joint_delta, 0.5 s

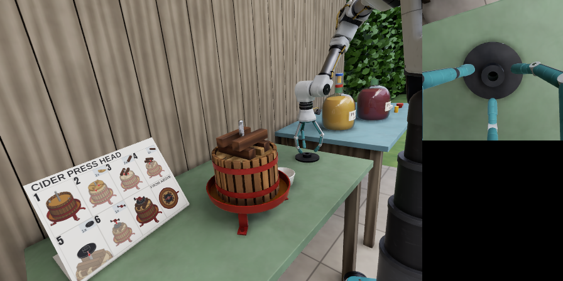R joints 43 91 -104 121 48 -41 -52, 237 -488 48, -1 0 -100, -20 98 0, 63, tips 0 -38 200, 33 19 200, -33 19 200. Torso joints 480. Base. Camera 343 640 493, 30 -90 -30, -95 -27 -14

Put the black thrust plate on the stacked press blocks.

R480466489460471527527488t500503500i496498500m503499500 B500500500
